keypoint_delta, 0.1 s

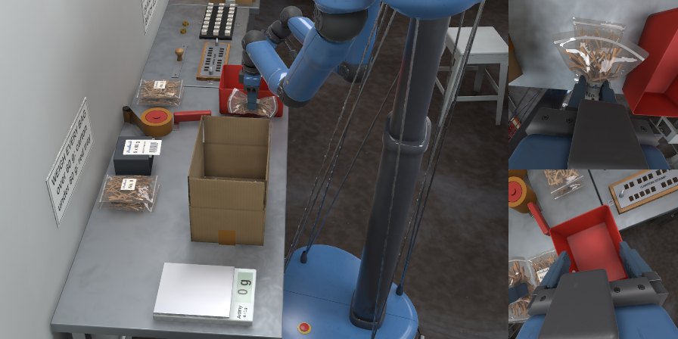R 20 1136 1953, -55 82 15, 26 0 97, 94. L 20 1173 1741, 0 100 1, 15 0 99, 28. Base. Camera 2112, 1 64 77, 100 -2 0

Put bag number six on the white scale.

R499501501501499499501499499 L499500501500500496501500505 B500500500
